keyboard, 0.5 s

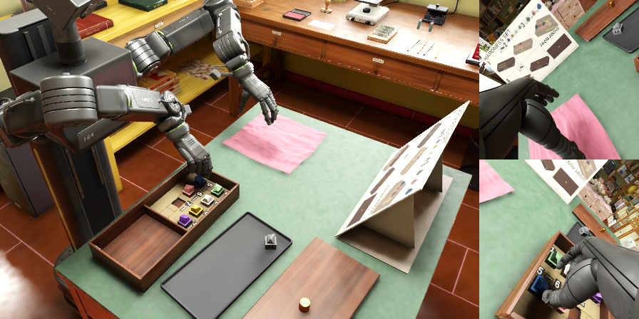R -110 746 837, 0 100 0, 81 0 -59, 23, tips 12 15 105, 13 65 105, 5 36 62, -8 34 55, -18 33 49. L 44 660 980, 0 100 0, -82 0 57, 81, tips 13 10 103, 18 -89 104, 3 -90 105, -11 -90 102, -24 -88 86. Base. Camera 1630, 0 64 77, 100 0 0

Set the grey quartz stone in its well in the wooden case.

R> d64 r6 s76 q17 x1 index 0 -1 0 ring 0 0 1 little -1 1 -1
